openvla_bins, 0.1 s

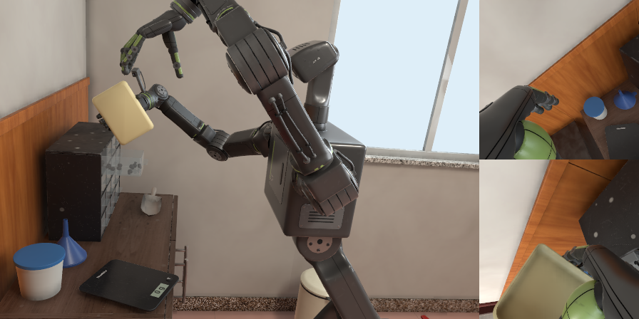R -369 -157 1256, 11 15 -98, -87 49 -2, 96, tips 15 -21 119, 21 111 121, 4 107 123, -13 108 121, -28 104 102. L -196 -202 940, -10 95 29, 99 6 15, 96, tips 15 12 123, 21 -106 124, 4 -106 125, -13 -107 122, -28 -104 102. Camera 686, 10 -95 -29

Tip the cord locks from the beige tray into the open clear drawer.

131 131 114 141 128 130 255 128 128 128 128 128 128 128 128 128 128 128 128 128 128 128 128 128 128 128 128 128 255 128 128 128 128 128 128 128 128 128 128 128 128 128 128 128
